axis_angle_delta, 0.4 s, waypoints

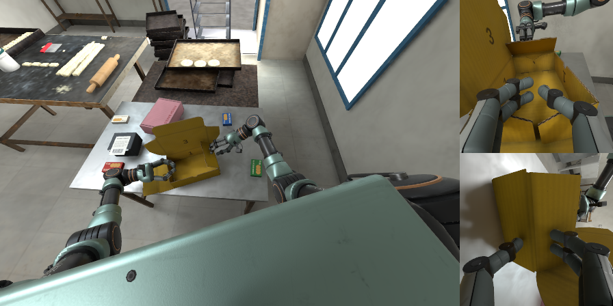R 512 -61 84, -3 83 -56, -1 56 83, 38, tips 0 -28 146, 12 27 146, -12 27 147. L 485 155 74, 2 -99 -17, -99 1 -16, 5, tips 0 11 143, 12 -12 146, -12 -11 145. Base. Camera 114 -20 736, 49 -14 -86, -28 -96 0

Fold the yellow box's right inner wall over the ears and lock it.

right position: 0.7 1.5 -1.7; rotation: -1.00 -0.04 0.04 11.4; gripper: 3.9; thumb: 0.0 0.0 0.0; index: 0.0 0.0 0.0; middle: 0.0 -0.1 0.0
left position: -0.3 0.0 -0.8; rotation: -0.78 -0.62 0.11 0.9; gripper: 1.2; thumb: 0.0 0.4 0.2; index: 0.0 -0.1 0.1; middle: 0.0 -0.2 0.1
